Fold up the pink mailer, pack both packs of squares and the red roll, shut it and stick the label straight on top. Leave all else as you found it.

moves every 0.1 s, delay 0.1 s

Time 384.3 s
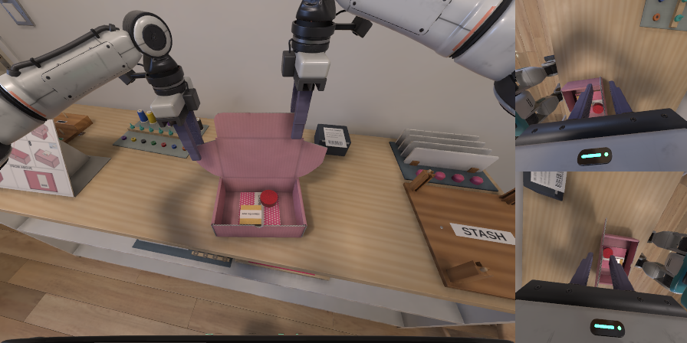C549 R520570344500600499499499400039e577518298 L457588345509600499501501600040e400538293 E500549

hold
R500500500500500500460 L500500500500500500460
hold
hold
hold
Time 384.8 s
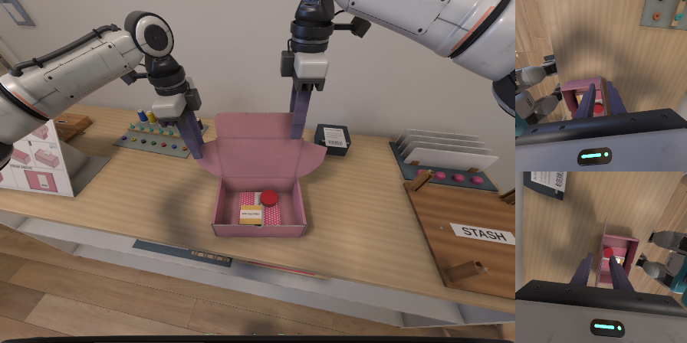C549 R520570344500600499499499400033e576518298 L458588345509600499501501600016e400538294 E500549

hold
hold
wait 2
R500500498509500500500
R500500497519500500500
R501501495527500500500e533494487
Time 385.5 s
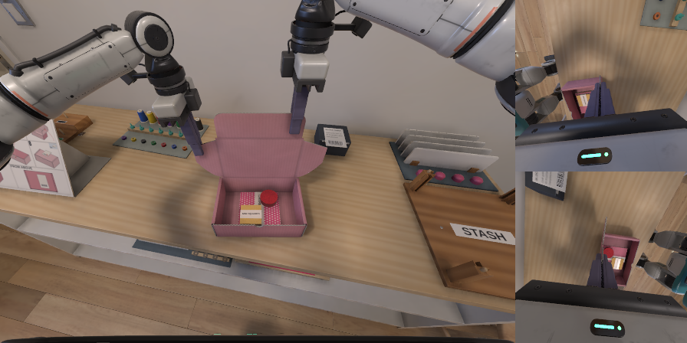C549 R520570344500600504499504400002e579518298 L458588345509600499501501600002e400538294 E500549

R501502495531500499500
R501503494535500499500
R501504494536500499500
R501506495536500498500 L499500499
R501507496536500498500
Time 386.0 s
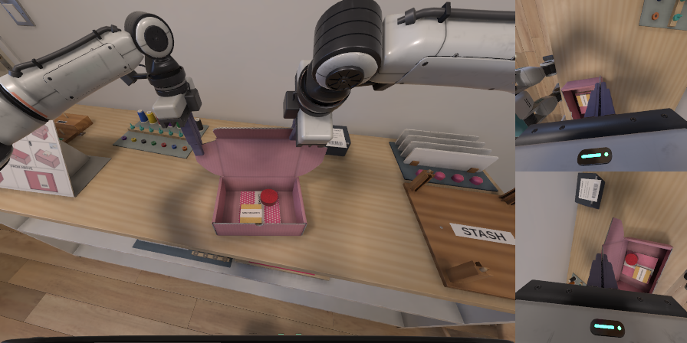C549 R520571341500579561499561421002e594517291 L458588345509600500501500600002e400539294 E500549

R501507497535501498500
R501507498534501499500
R501507500533501499500e467528517
R501507500531501499500e467536514
R500505500524501500500e493561500
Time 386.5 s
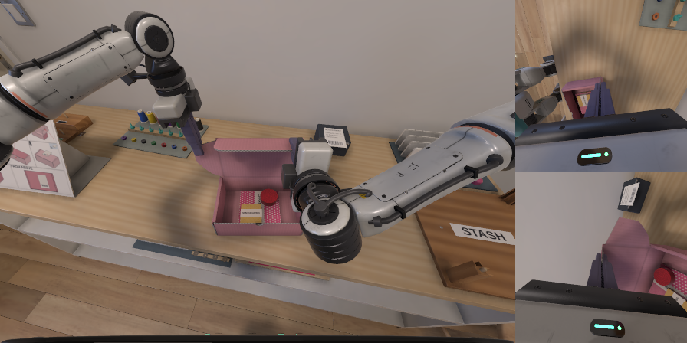C549 R519574339500522597499597478002e584529298 L458588345508600500501500600002e400539294 E500549

R501503500517502500500e508561492
R502503501513502500534e509546489
R502501501e507528491
R502500501498501500500e508511494
R502497501486502500500e511496497
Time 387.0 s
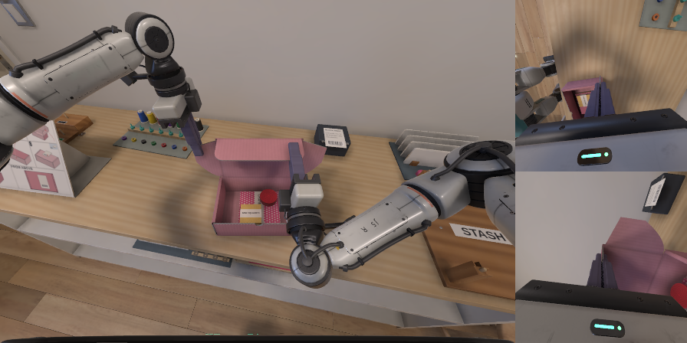C549 R519576339500490600500600510002e584554295 L457589345508600500501500600002e400539294 E500549

R502496502477502500500
R500495502472500500500
R500495501469500500500
R504494502468500500500
R510495502468500500500e518475494
